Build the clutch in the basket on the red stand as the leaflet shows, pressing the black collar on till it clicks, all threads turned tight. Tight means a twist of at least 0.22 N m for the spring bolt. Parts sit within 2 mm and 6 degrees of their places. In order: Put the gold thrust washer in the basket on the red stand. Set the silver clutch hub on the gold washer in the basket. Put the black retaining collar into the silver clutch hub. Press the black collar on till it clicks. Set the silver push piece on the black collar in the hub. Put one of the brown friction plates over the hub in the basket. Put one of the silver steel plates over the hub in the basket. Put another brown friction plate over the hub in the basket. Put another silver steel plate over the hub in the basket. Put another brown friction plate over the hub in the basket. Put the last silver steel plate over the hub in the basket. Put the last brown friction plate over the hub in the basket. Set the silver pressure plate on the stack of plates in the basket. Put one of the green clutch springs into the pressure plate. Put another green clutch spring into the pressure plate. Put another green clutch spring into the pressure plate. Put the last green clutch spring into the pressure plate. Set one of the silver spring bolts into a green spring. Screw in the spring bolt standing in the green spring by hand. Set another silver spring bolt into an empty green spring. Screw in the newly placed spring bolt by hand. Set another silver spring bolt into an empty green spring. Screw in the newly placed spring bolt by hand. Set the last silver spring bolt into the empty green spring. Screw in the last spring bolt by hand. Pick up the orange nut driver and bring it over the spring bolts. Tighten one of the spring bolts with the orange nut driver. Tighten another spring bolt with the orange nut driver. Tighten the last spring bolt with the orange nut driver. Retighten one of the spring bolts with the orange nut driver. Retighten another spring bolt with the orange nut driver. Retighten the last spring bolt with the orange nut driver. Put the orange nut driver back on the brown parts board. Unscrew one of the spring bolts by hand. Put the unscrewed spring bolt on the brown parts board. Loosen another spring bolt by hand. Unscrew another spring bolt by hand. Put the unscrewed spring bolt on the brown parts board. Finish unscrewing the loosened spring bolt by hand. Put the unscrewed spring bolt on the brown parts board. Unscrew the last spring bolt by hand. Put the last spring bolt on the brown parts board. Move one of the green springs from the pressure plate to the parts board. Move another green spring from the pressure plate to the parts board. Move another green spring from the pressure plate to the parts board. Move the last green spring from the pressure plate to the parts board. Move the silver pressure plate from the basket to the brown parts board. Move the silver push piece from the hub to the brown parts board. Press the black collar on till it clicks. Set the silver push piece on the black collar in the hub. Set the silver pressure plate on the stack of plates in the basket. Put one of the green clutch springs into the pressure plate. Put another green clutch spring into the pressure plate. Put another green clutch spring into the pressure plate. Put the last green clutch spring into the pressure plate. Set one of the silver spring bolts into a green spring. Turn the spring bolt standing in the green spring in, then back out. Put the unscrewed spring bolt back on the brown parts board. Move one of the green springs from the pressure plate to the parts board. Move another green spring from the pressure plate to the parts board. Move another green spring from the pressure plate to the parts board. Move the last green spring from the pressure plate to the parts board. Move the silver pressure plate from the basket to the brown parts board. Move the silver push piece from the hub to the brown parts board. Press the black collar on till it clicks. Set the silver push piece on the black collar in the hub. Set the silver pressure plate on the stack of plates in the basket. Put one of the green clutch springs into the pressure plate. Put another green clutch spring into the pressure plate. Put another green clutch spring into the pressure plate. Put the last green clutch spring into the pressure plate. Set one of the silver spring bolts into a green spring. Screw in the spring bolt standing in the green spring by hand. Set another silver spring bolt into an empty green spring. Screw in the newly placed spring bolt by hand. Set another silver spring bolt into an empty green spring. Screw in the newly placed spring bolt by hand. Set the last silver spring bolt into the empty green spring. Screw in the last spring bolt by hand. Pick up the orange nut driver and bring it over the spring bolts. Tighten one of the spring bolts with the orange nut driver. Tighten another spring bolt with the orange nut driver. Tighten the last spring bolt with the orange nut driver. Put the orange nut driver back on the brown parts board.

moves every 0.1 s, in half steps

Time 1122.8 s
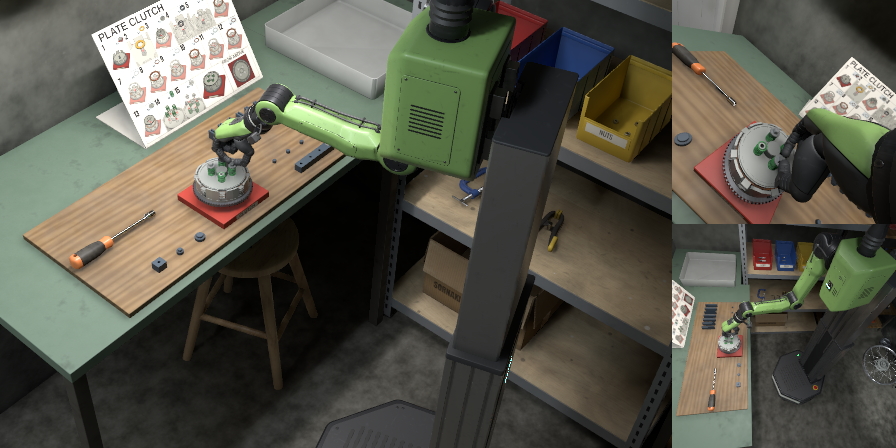C543 R457833659500600500412500548000t517534607i519554608m506545570r490542562e547789622

Rt502498499i499505500
Rt499498500i501504500
Rt495499500i505501500
Rt491501500i508499500
Rt490502500i507497500
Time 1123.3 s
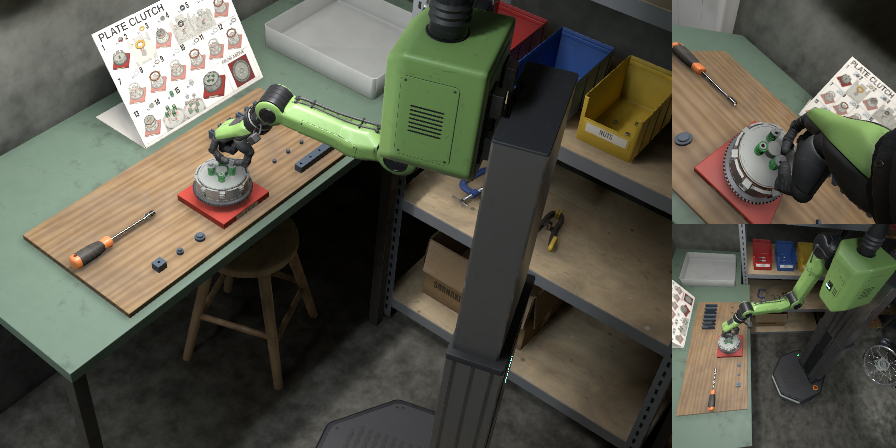C543 R457833659500600500412500548004t514533606i523558608m506545570r490542562e547789622

Rt495503500i504496500
Rt501505499i499493498
Rt506508498i495491497
Rt506508498i495491497
Rt506505498i496494497
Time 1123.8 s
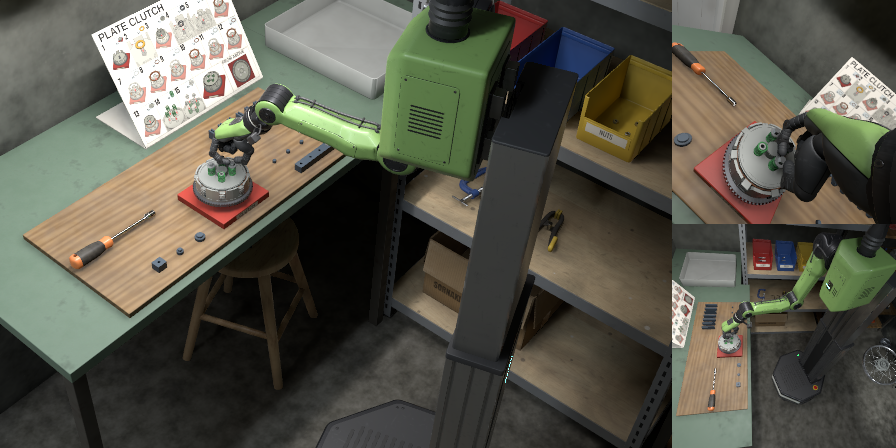C543 R456833659500600500412500548000t510537606i525552608m506545570r490542562e547789622

hold
Rt507505497i496494496
Ri496494496
Rt507506497
Rt508507496
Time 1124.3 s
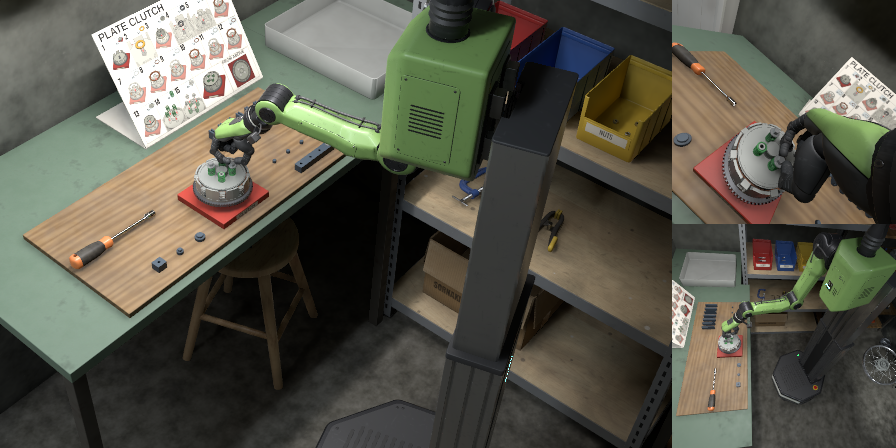C543 R456833659500600500412500548000t513535607i522554609m506545570r490542562e547789622

Ri498494496
hold
Rt505508496
Rt502499499i499503500
Rt502498499i499506500
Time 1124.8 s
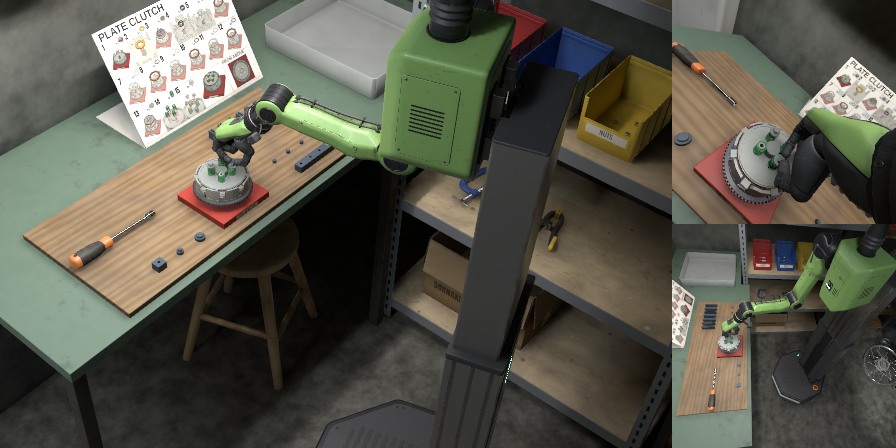C543 R457833659500600500412500548000t517534607i519554608m506545570r490542562e547789622

Rt501498499i500505500
Rt497499500i504503500
Rt493500500i507500500
Rt490501500i508497500
Rt493502500
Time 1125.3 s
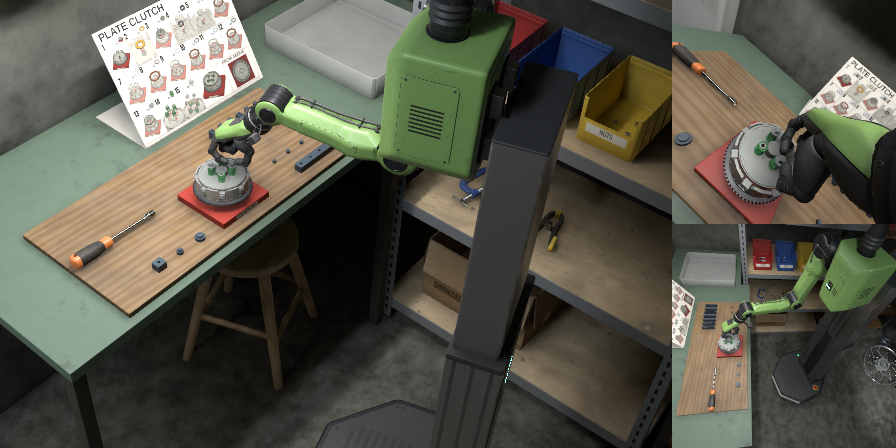C543 R457833659500600500412500548003t512533606i525558609m506545570r490542562e547789622

Rt498504500i500494499
Rt504507499i496492498
Rt506509498i494491497
Rt506505499i496494497
Rt506505498
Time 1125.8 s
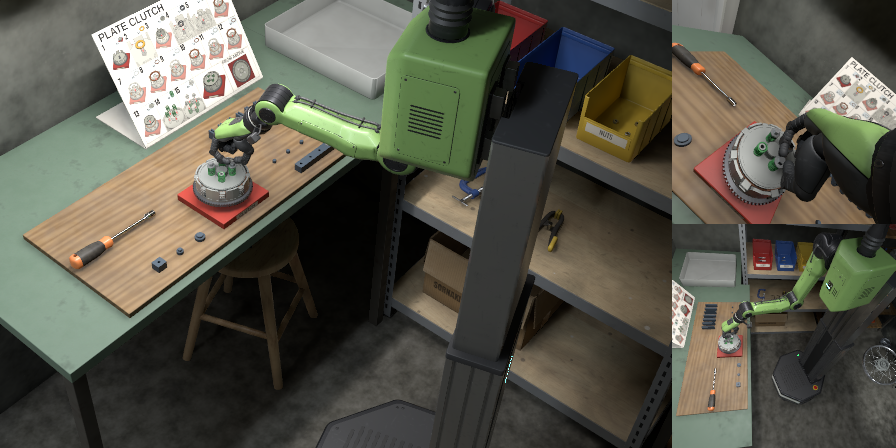C543 R456833659500600500412500548000t510537607i523553609m506545570r490542562e547789622

Rt507505497
Ri498494496
Rt507506496
hold
Rt507506496i498494496
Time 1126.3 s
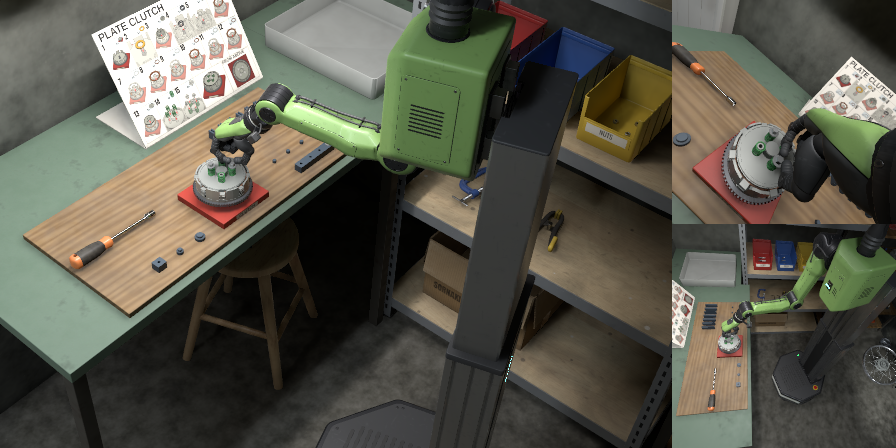C543 R457833659500600500412500548000t513536607i522553609m506545570r490542562e547789622

hold
Rt507506496
Rt504498500i499503500
Rt504497500i499506501
Rt504496500i499507501
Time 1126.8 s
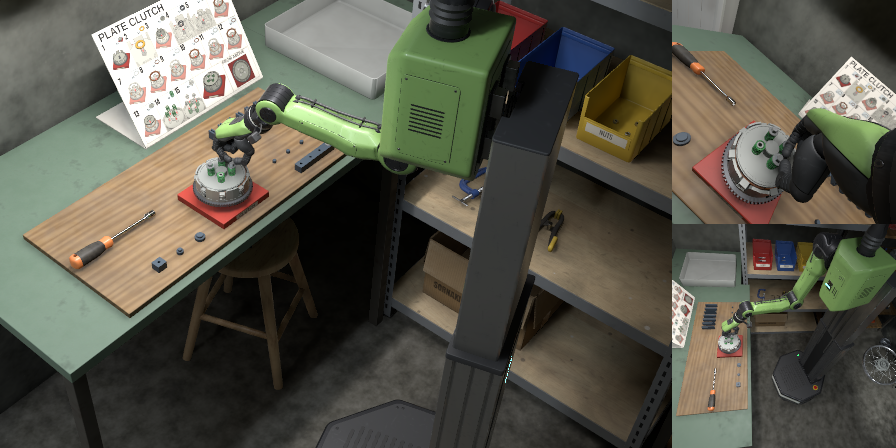C543 R457833659500600500412500548000t517534606i519555607m506545570r490542562e547789622

Rt499498500i501505501
Rt494499500i505501500
Rt491501500i508498500
Rt492502500i507497500
Rt496503500i503495500
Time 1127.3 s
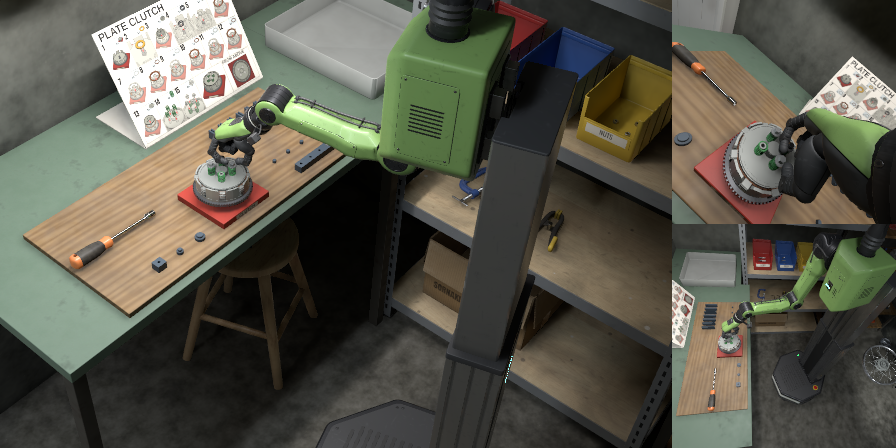C543 R457833659500600500412500548003t510533606i526557608m506545570r490542562e547789622

Rt502506499i498493498
Rt506509498i495491497
Rt507507499i495493497
Rt506505498
hold
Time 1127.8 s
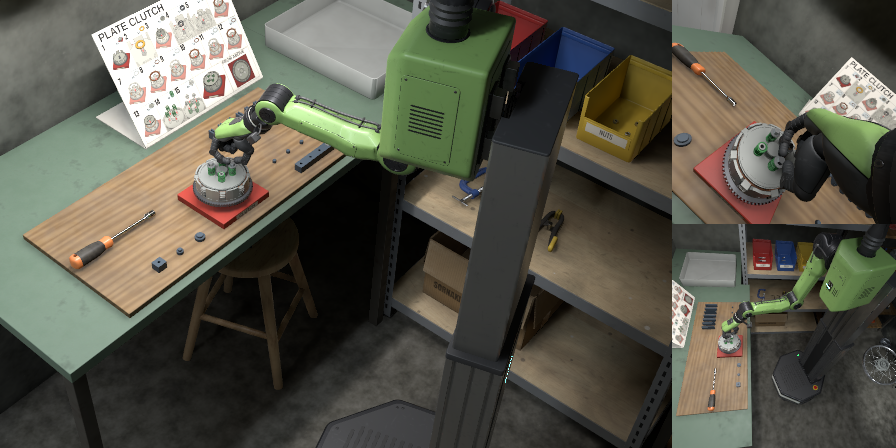C543 R456832659500600500412500548000t511537607i523553609m506545570r490542562e547789622

Rt506506496i498494496
Rt506506496
Rt507506496i498494496
hold
Rt507507496
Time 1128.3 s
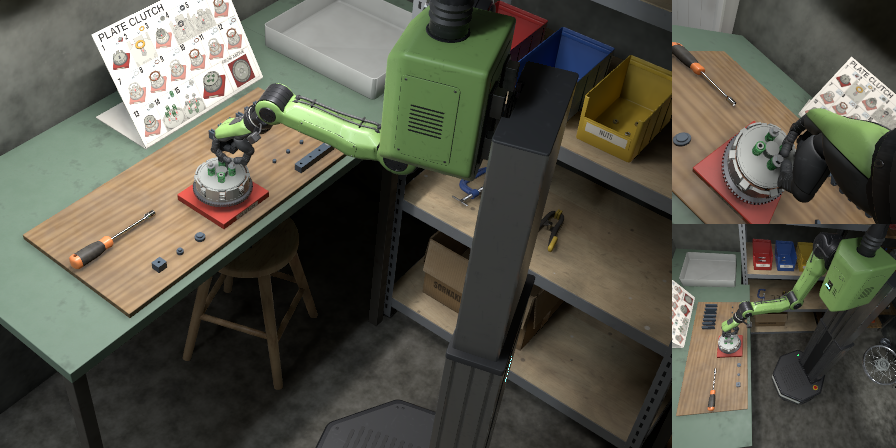C543 R457833659500600500412500548000t514536606i520553608m506545570r490542562e547789622

hold
Rt504498500i499502500
Rt504497500i498505500
Rt504496500i498507501
Rt501498500i500505501
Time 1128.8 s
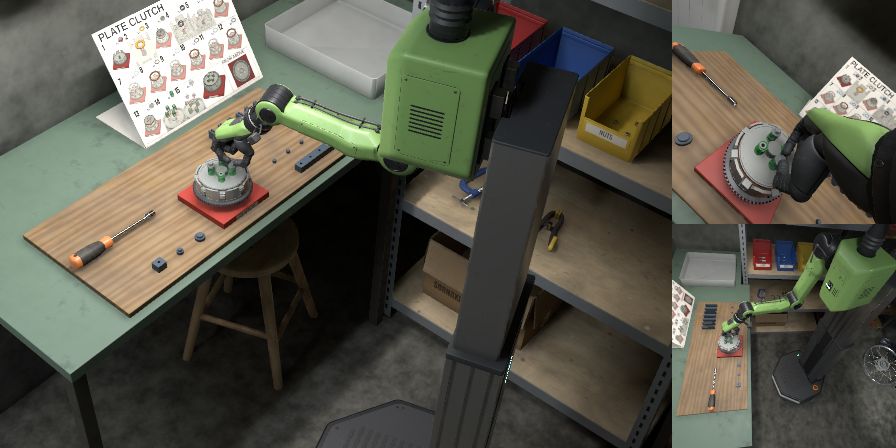C543 R457833658500600500412500548004t518533606i518558609m506545570r490542562e547789622

Rt496499500i504502500
Rt492501500i508498500
Rt491502500i508496500
R500500500t494503500i504496500
Rt499505499i499494498
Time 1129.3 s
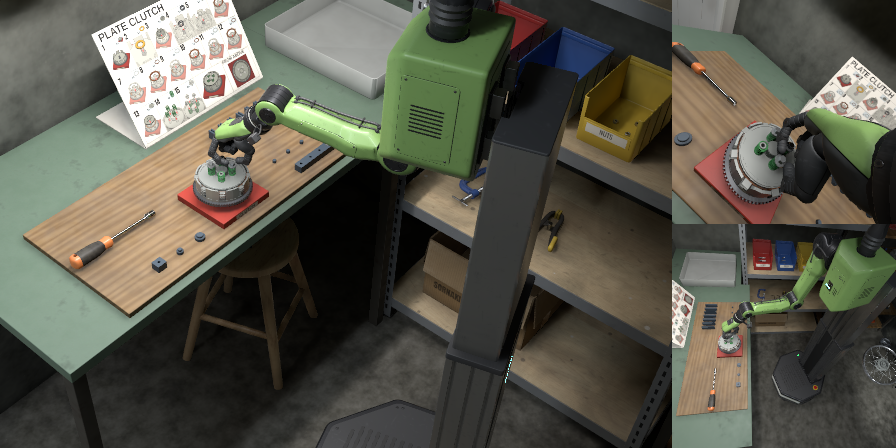C543 R457833659500600500412500548001t509534606i527555609m506545570r490542562e547789622

Rt504508498i495492497
Rt506509497i495491496
Rt506505498i496494497
Rt507505498
hold
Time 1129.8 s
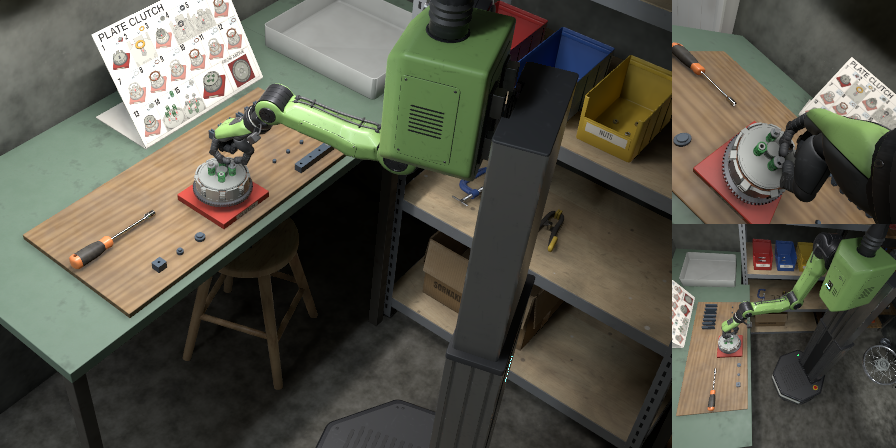C543 R456833659500600500412500548000t511537607i523553608m506545570r490542562e547789622

Rt507506497
Ri498494496
Rt507506496
Rt507506496i498494496
Rt507506496
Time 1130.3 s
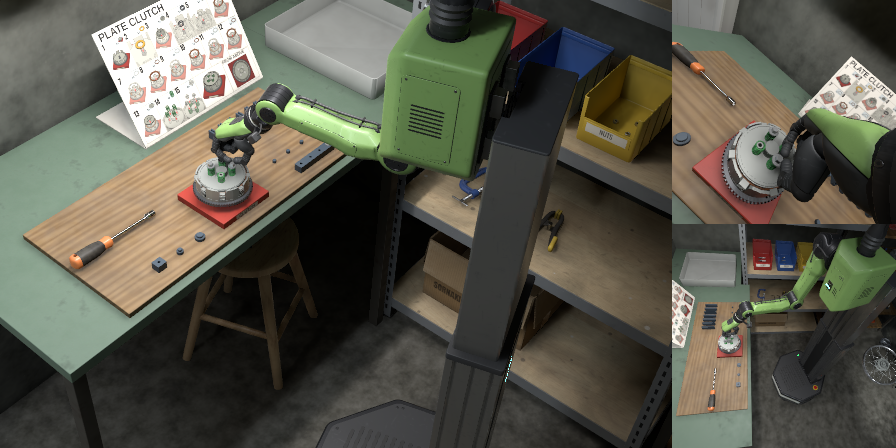C543 R457833659500600500412500548000t514537606i520553608m506545570r490542562e547789622

hold
Rt504497500i498503501
Rt504496500i498507501
Rt504496500
Rt499498500i502504500
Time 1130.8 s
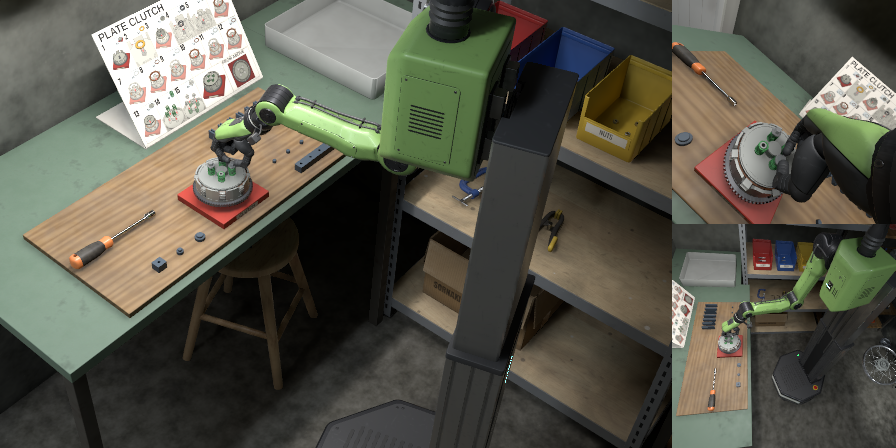C543 R457833658500600500412500548004t518533606i518559608m506545570r490542562e547789622

Rt493500500i506500500
Rt491502500i509497500
Rt492503500i506496500
Rt498504500i502495499
Rt503506499i497493498
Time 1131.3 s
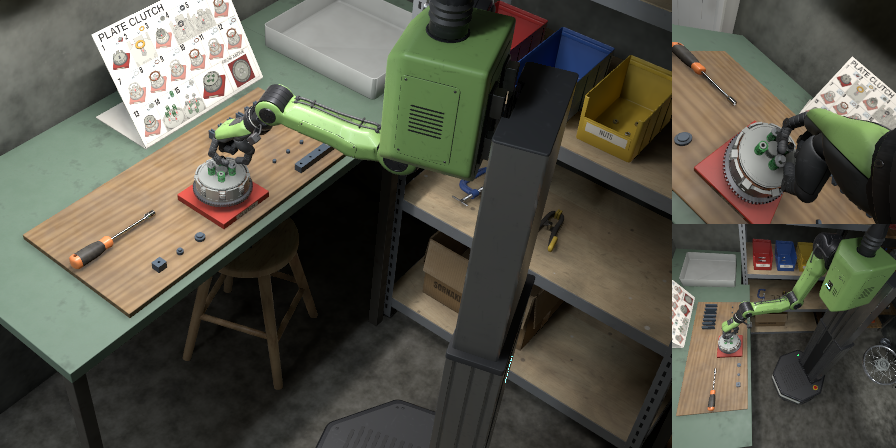C543 R457833659500600500412500548000t509536606i527554608m506545570r490542562e547789622

Rt506508498i495491497
Rt506506498
hold
Rt506505497i496494496
Rt507505497
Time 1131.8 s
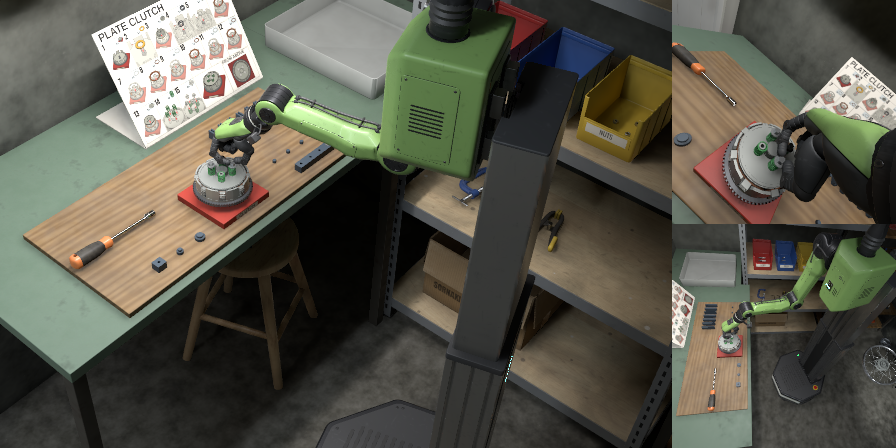C543 R456833659500600500412500548000t511537607i525553609m506545570r490542562e547789622

Ri495494495
Rt507506496
Rt507507496
Ri500494496
Rt505508496
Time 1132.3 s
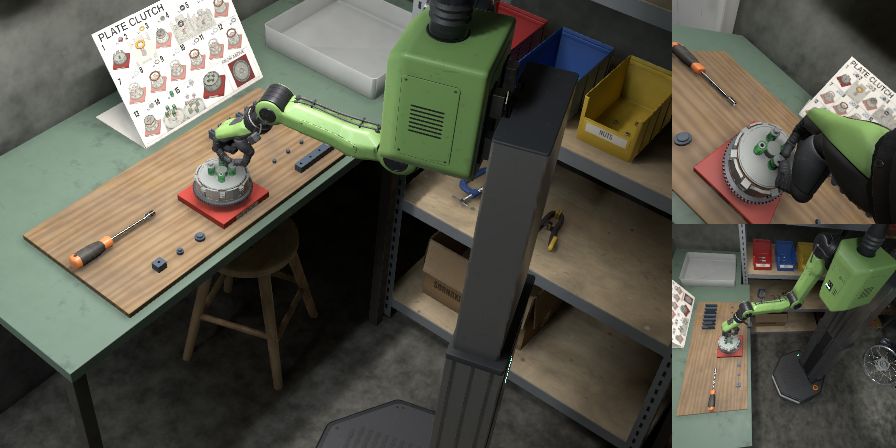C543 R457833659500600500412500548000t516534607i519554608m506545570r490542562e547789622

Rt503500499i500502500
Rt502499499i499505500
Rt502498499i499506500
Rt499498500i501504500
Rt495499500i505501500
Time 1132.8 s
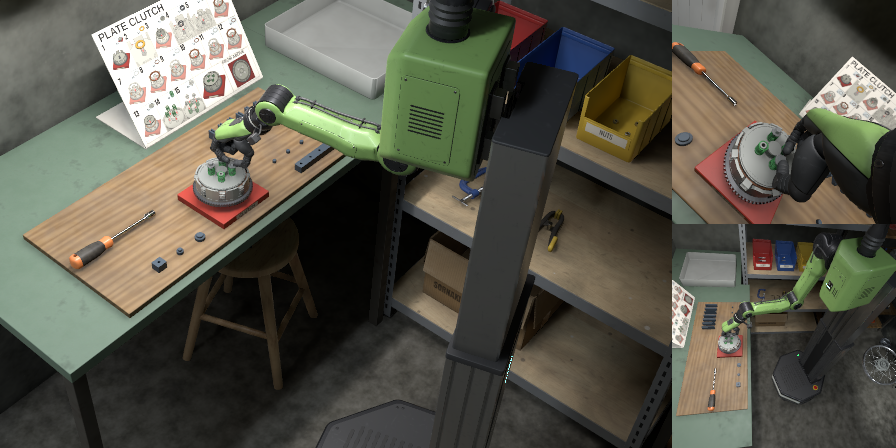C543 R457833658500600500412500548005t517532606i519559608m506545570r490542562e547789622

Rt491501500i508498500
Rt491502500i507497500
Rt495503500i503496500
Rt501506499i499494499
Rt505508498i495491497
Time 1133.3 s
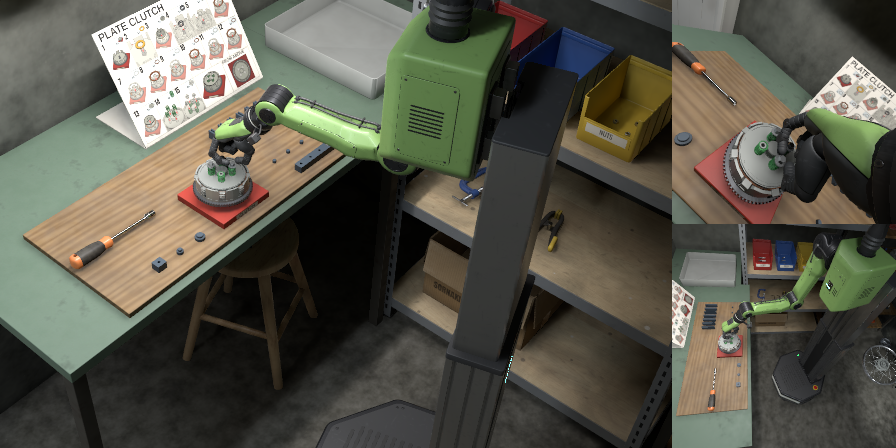C543 R456833659500600500412500548000t510537606i526553608m506545570r490542562e547789622

Rt506508498i495491497
Rt506505499i496494497
hold
Rt507505497
Rt507505496
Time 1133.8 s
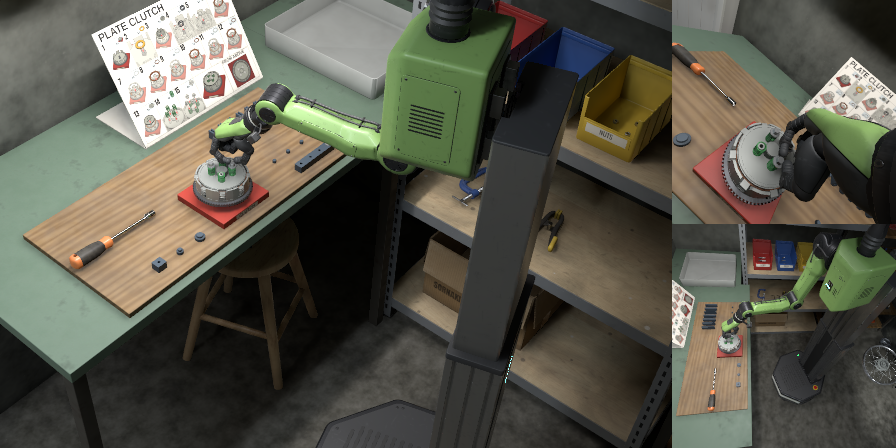C543 R456833659500600500412500548000t512537607i523553609m506545570r490542562e547789622

Ri497494496
Rt507506496
Rt507506496
Ri500495497
Rt506506497
Rt504497500i499505501
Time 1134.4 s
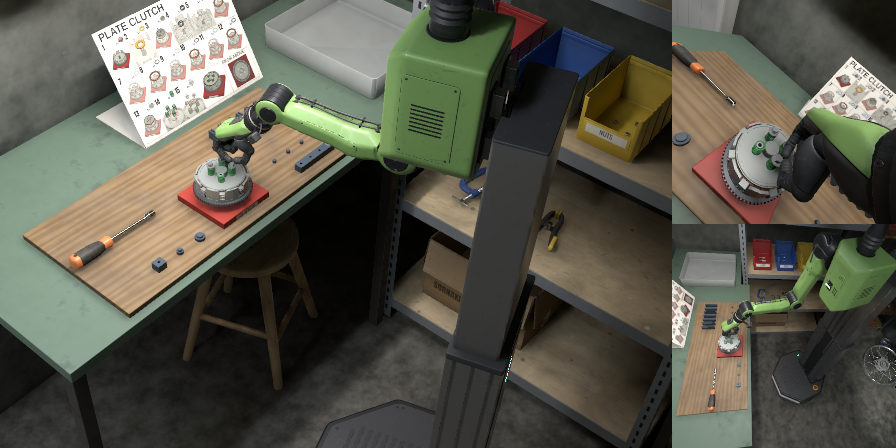C543 R457833659499600500412499548000t514537606i519552607m506545570r490542562e547789622

Rt505496500i499508501
Rt503496500i500507501
Rt498498500i503504501
Rt492500500i507499500
Rt490502500i508497500
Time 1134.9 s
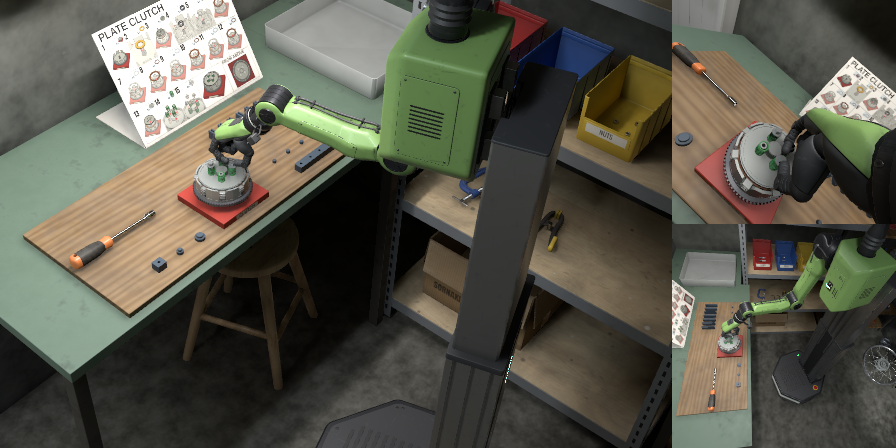C543 R456833658500600500412500548004t515532606i522559609m506545570r490542562e547789622

Ri505496500
Rt499504500i501495499
Rt504507498i496492497
Rt507509497i495491496
Rt506505498
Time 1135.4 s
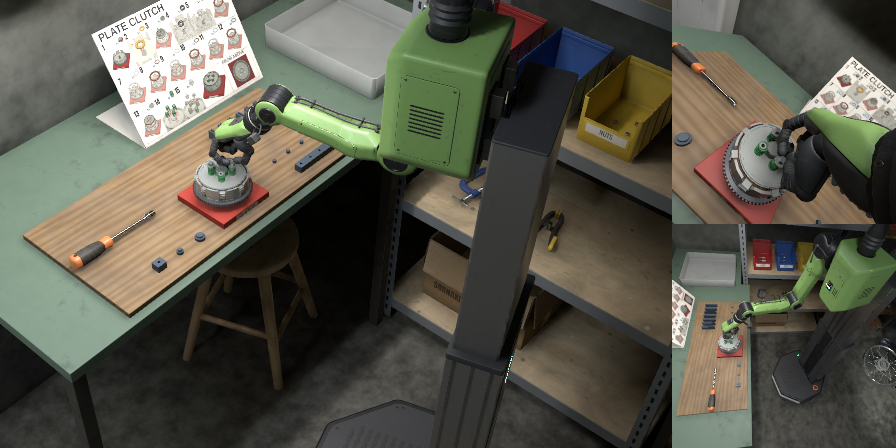C543 R456833659500600500412500548000t510537606i526552608m506545570r490542562e547789622

Rt506505498i496494497
hold
Rt506505497i495494496
Rt507506497i496494496
Rt507506496
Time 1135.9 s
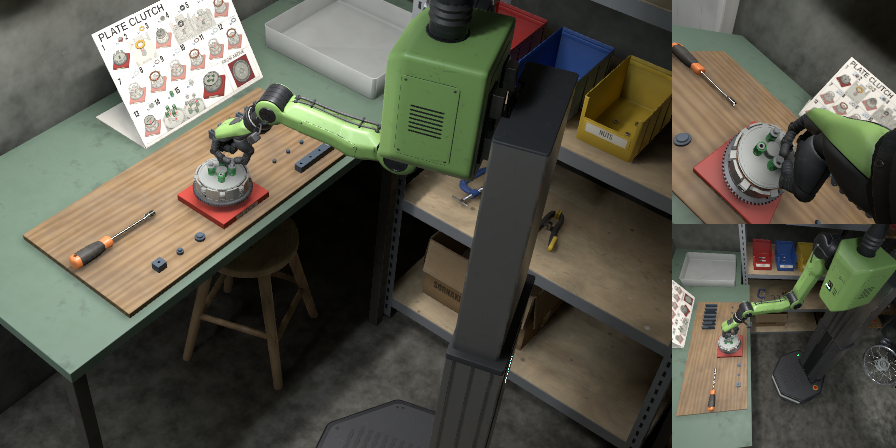C543 R456833659500600500412500548000t513536607i521553608m506545570r490542562e547789622

Rt507506496i499495496
hold
Ri500495497
Rt504498500i499503501
Rt505497500i499506501
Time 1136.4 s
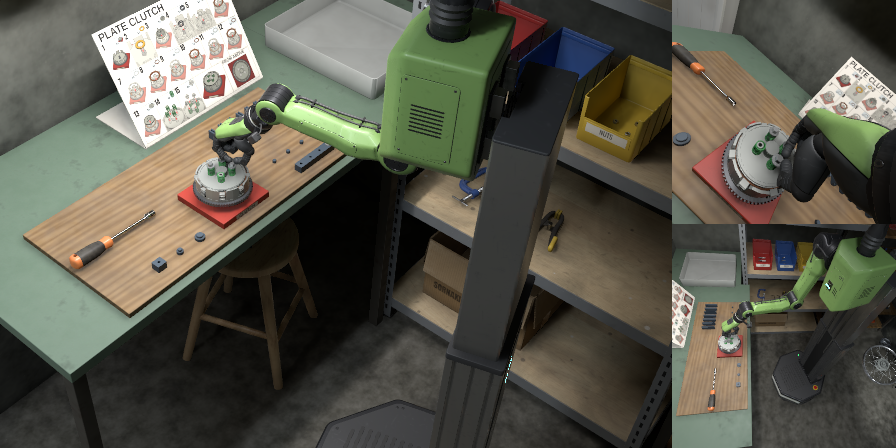C543 R457833659500600500412499548000t515536606i519553607m506545570r490542562e547789622

Rt504496500i499507501
Rt500498500i502505501
Rt494499500i506501500
Rt491501500i508498500
Rt491502500i506497500
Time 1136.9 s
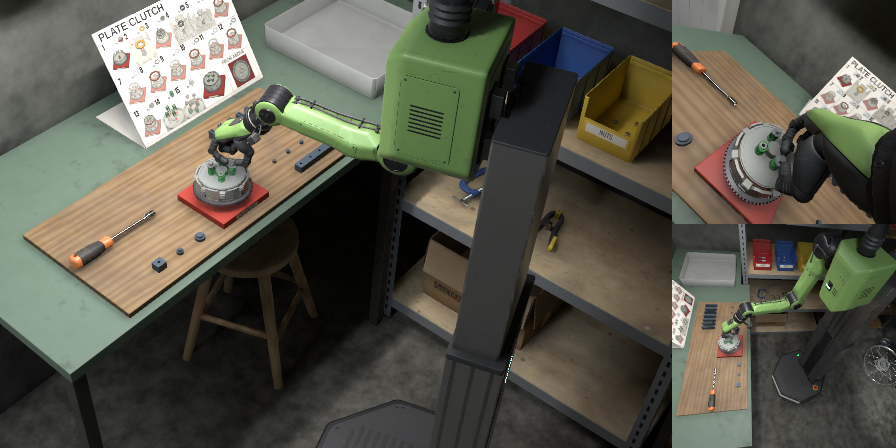C543 R456833659500600500412500548004t513533606i524558608m506545570r490542562e547789622

R500500500t496503500i502495500
Rt502506499i498493498
Rt506509498i495491497
Rt507507498i495493497
hold
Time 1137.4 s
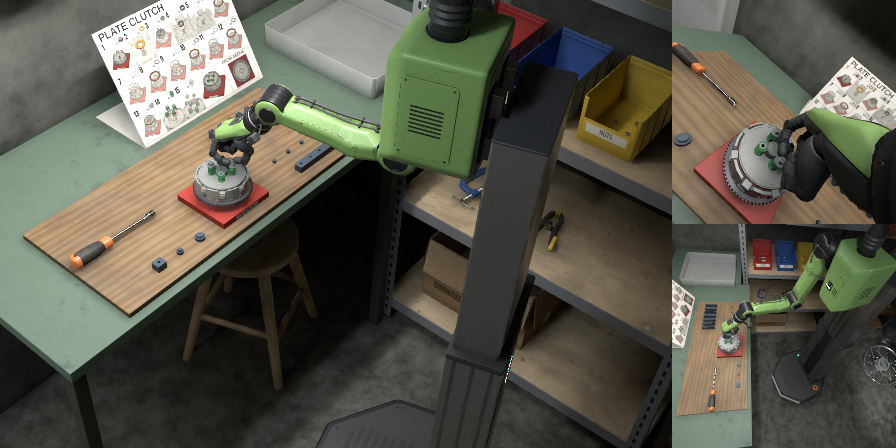C543 R456833659500600500412500548000t510537607i524553609m506545570r490542562e547789622

hold
Rt506506496i498494496
Rt506506496
Rt507506496i498494496
hold
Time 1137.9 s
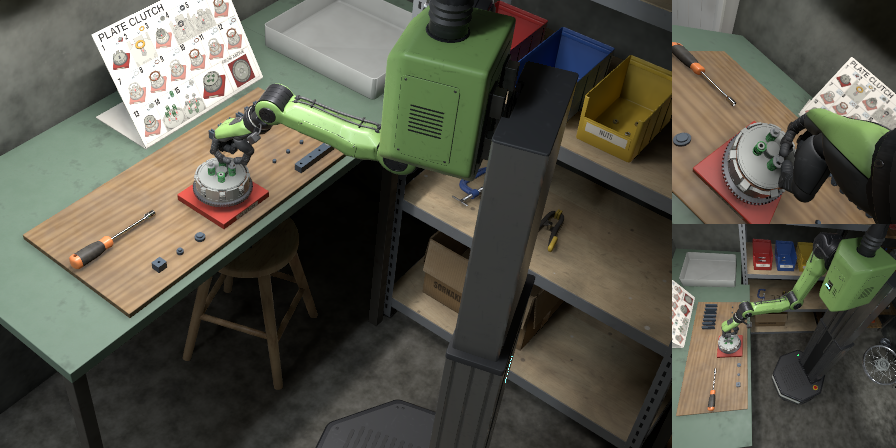C543 R456833659500600500412500548000t513536607i522553608m506545570r490542562e547789622

Rt507507496
Ri499495497
Rt504498500i498502500
Rt505497500i498505501
Rt505496500i499507501
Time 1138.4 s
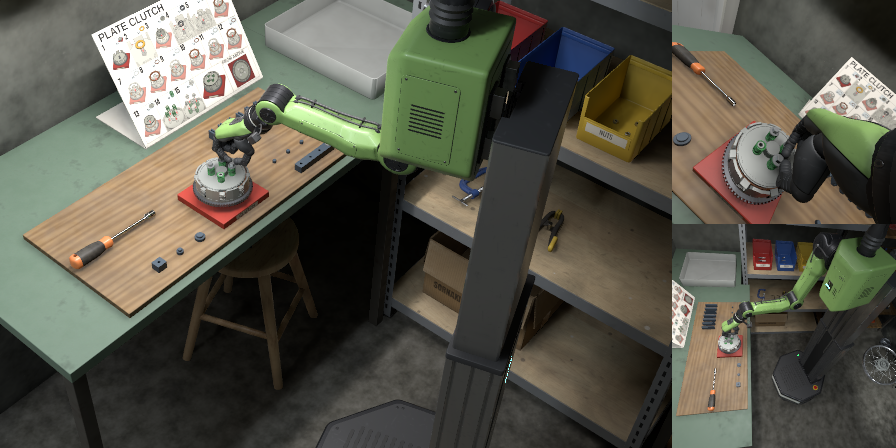C543 R457833659500600500412500548000t516534606i519554608m506545570r490542562e547789622

Rt501498500i500506501
Rt496499500i504502500
Rt491501500i507499500
Rt491502500i508497500
Rt494503500i504496500
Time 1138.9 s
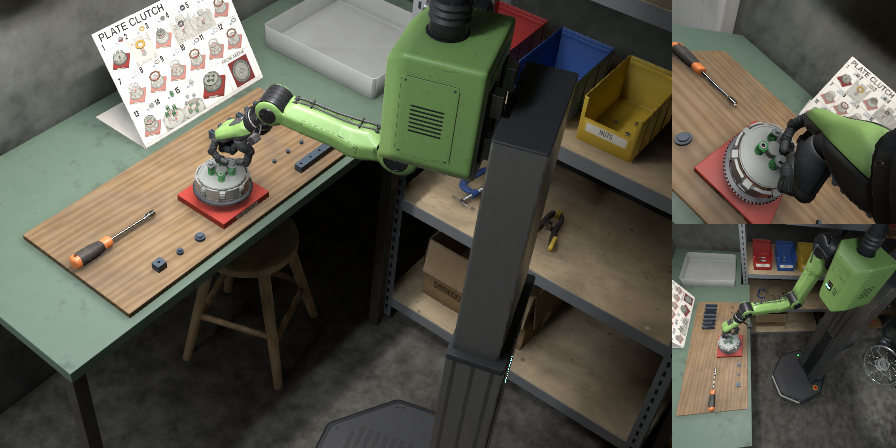C543 R456833659500600500412500548003t510533606i525558609m506545570r490542562e547789622

Rt500505499i500494499
Rt505508498i496492497
Rt506509497i495491496
Rt506505499i496494497
Rt506505498
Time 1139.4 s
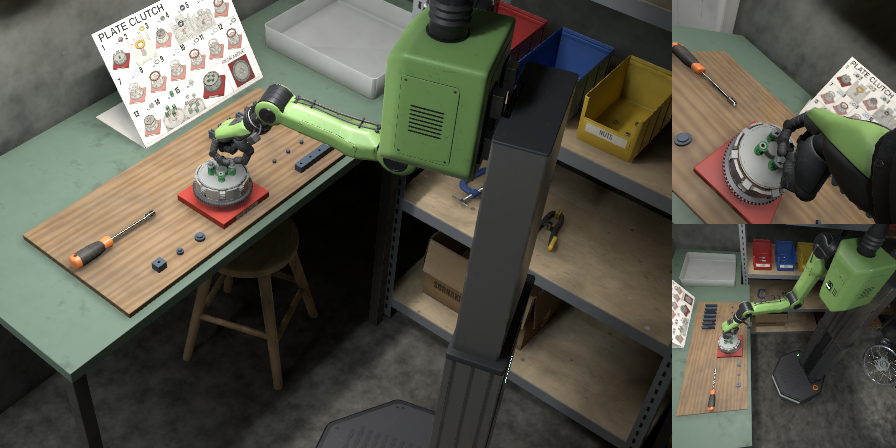C543 R456833659500600500412500548000t510538607i525553609m506545570r490542562e547789622

Ri496494496
Rt507505497
Rt507506496i497494496
Rt507506496
Rt507506496i498494496
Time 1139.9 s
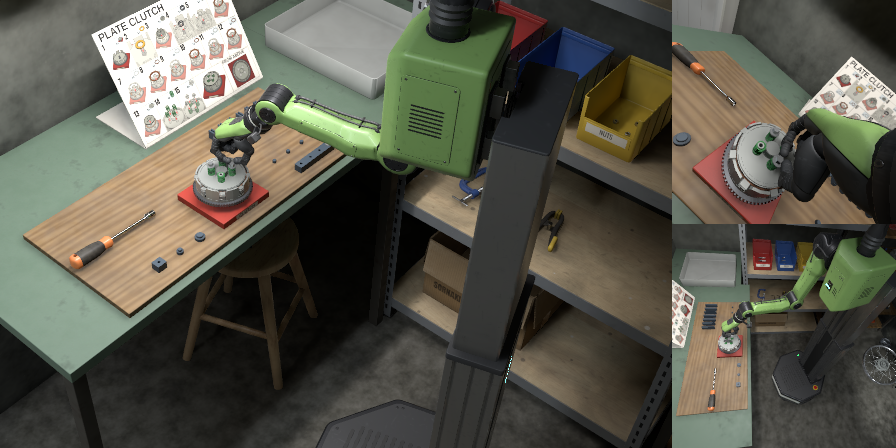C543 R457833659500600500412500548000t514537606i521553608m506545570r490542562e547789622

hold
hold
Rt504497500i499504501
Rt505496500i499507501
Rt504496500
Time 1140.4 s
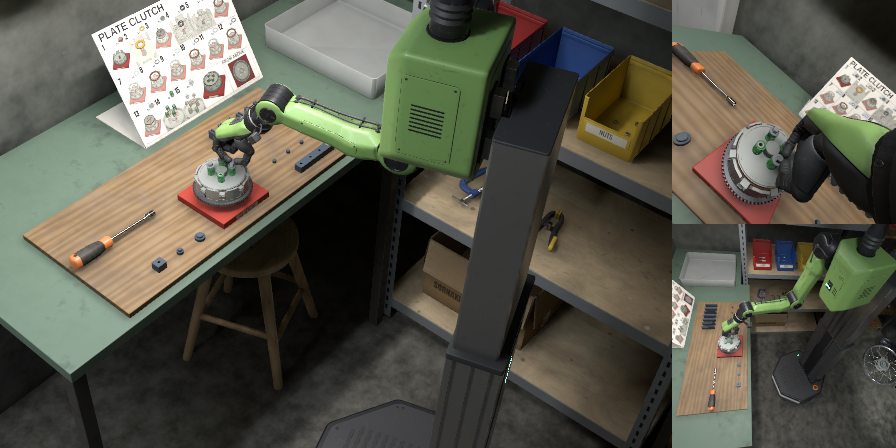C543 R457833659499600500412500548001t516534606i519555608m506545570r490542562e547789622

Rt499498500i502505501
Rt493500500i506500500
Rt490502500i508498500
Ri506496500
Rt498504499i502495499
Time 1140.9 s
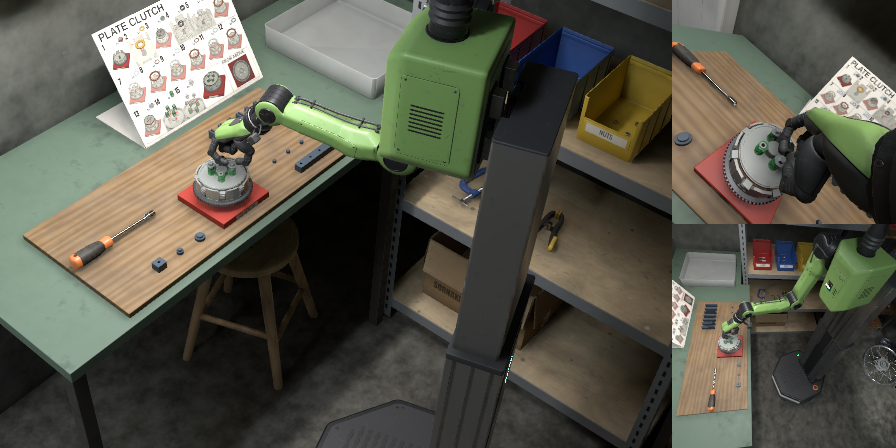C543 R456833659500600500412500548002t509534606i527557608m506545570r490542562e547789622

Rt503507499i497493498
Rt506509498i495491497
Rt506506499
Rt506505498
Rt506505497i496494496
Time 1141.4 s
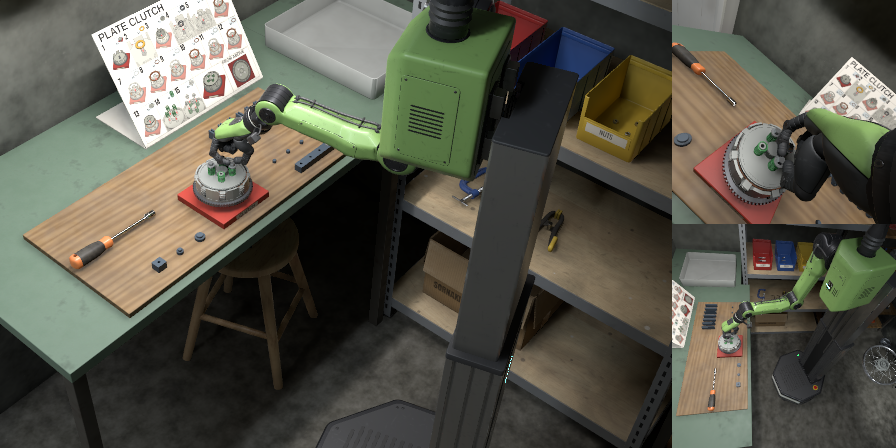C543 R456833659500600500412500548000t511537607i525552609m506545570r490542562e547789622

Rt507505497
Rt507505496
Rt507506496i497494496
Rt507506496
hold
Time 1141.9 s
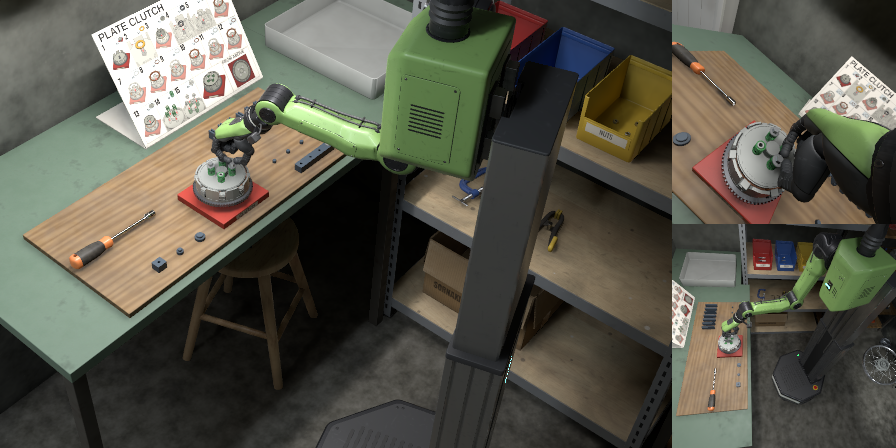C543 R457833659500600500412500548000t514536606i520552608m506545570r490542562e547789622

Rt507506497i500495497
Rt505498500i499503501
Rt505497500i499506501
Rt505496500i499508501
Rt501498499i501506500
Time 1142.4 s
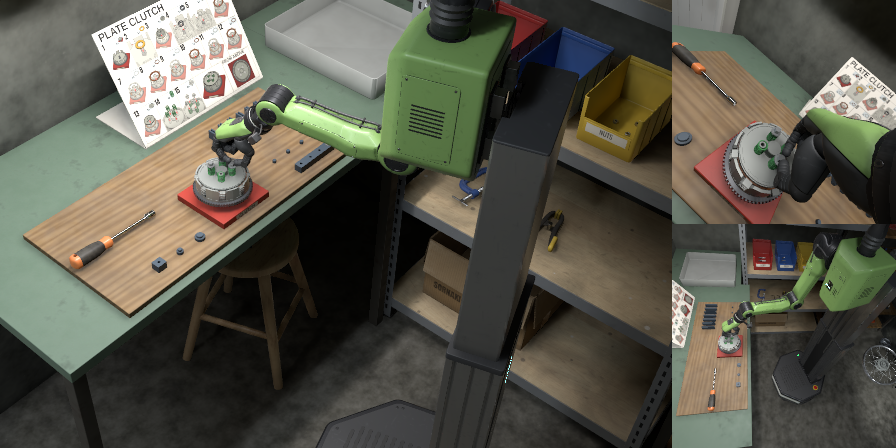C543 R457833658500600500412500548003t518533606i519557609m506545570r490542562e547789622

Rt495499500i505502500
Rt491501500i508498500
Rt491502500i507496500
Rt495503500i503495500
Rt501506499i499494498
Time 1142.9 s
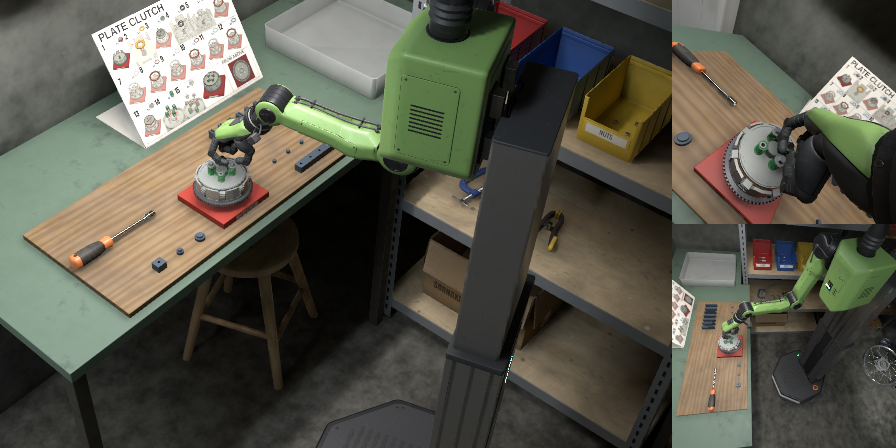C543 R457833659500600500412500548001t509534606i527556608m506545570r490542562e547789622

Rt505508498i495492497
Rt506508498i495492497
Rt506505498
Ri497494497
Rt507505497i497494496
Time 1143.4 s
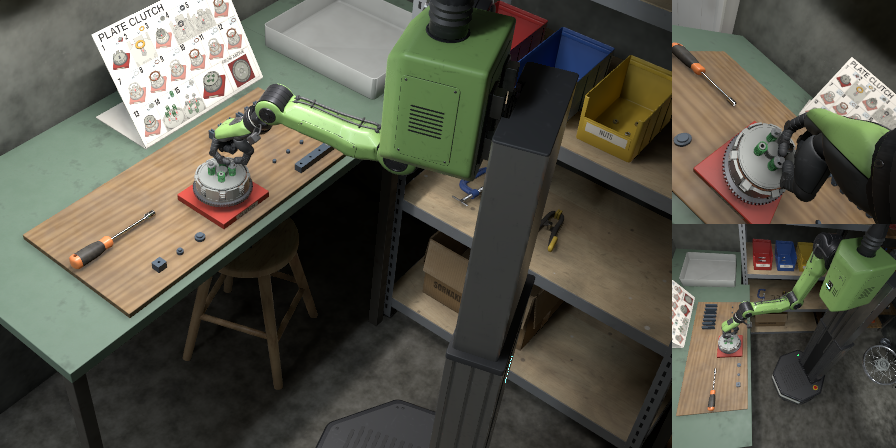C543 R456833659500600500412500548000t511537607i524553609m506545570r490542562e547789622

Ri497494496
Rt507506496i497494496
Rt507506496
Ri498494496
Rt507506497
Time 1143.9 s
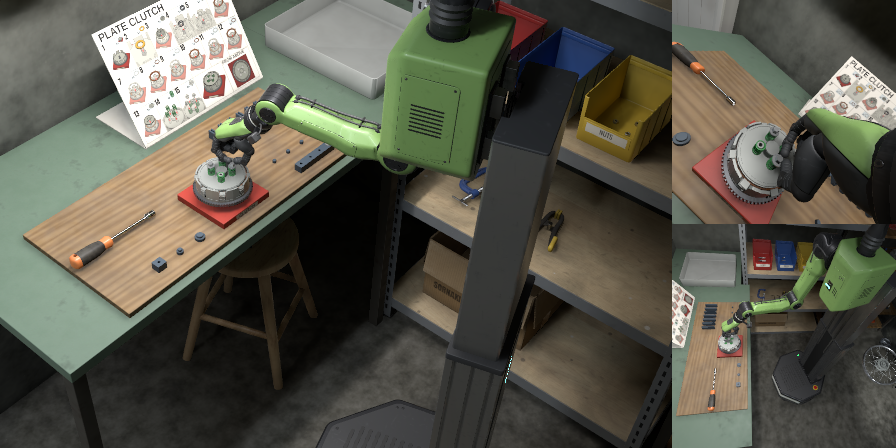C543 R457833659500600500412500548000t514536606i521553608m506545570r490542562e547789622

R500502496i499495497
Rt504497500i498504501
Rt505496500i499507501
Rt503496500
Rt498498500i503504501
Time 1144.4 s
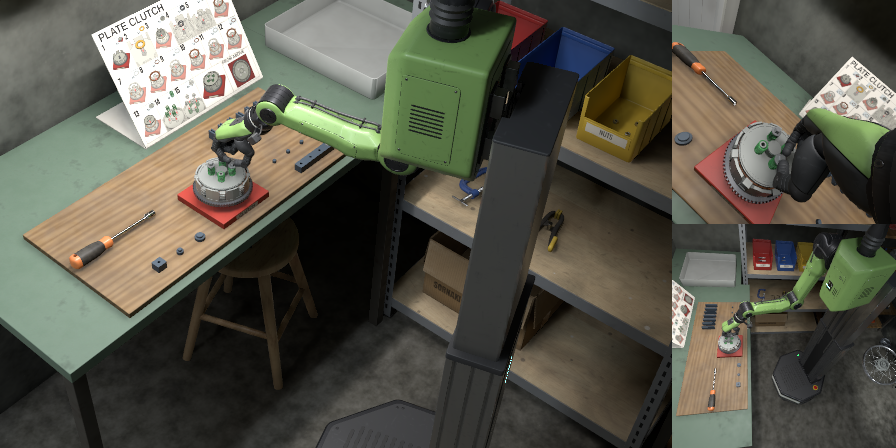C543 R457833658500600500412500548003t518533606i519557608m506545570r490542562e547789622

Rt493500500i507500500
Rt490502500i508498500
Rt493503500i505496499
Rt498504500i500495499
Rt504507498i496492497
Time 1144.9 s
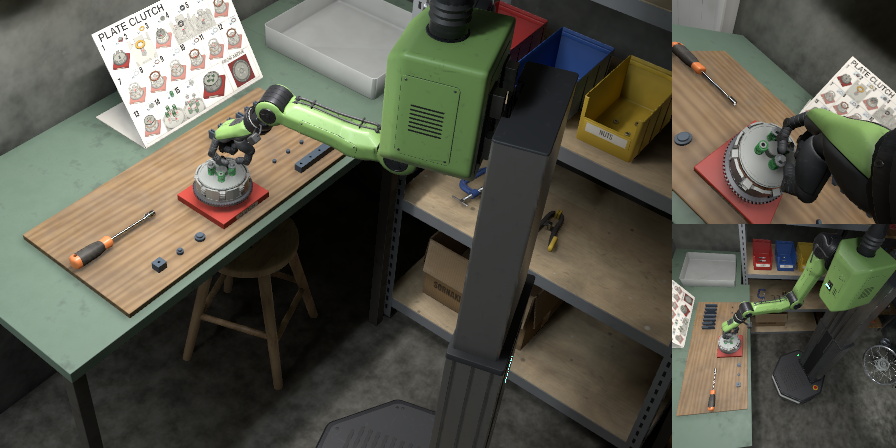C543 R457833659500600500412500548000t508535606i527555608m506545570r490542562e547789622

Rt506509497i495491496
Rt506505498i496493497
Rt506505498
Rt507505497
Ri497494496
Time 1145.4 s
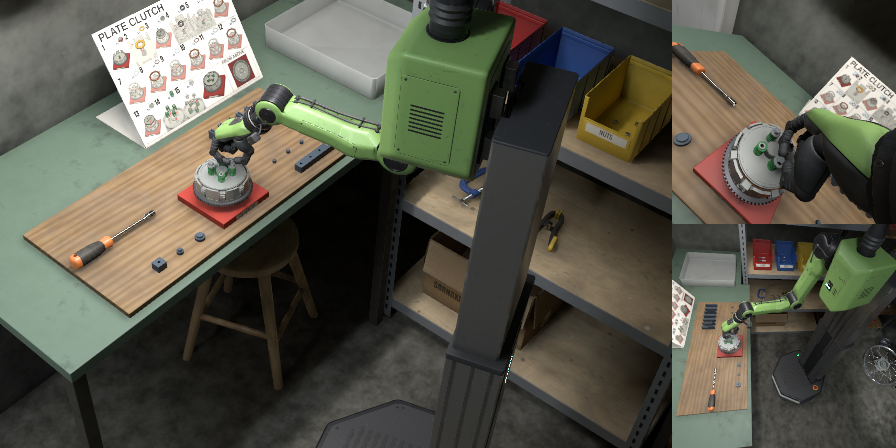C543 R456833659500600500412500548000t512537607i524553608m506545570r490542562e547789622

Rt507506496
Ri497494496
Rt507506496
Ri499495497
Rt507506497
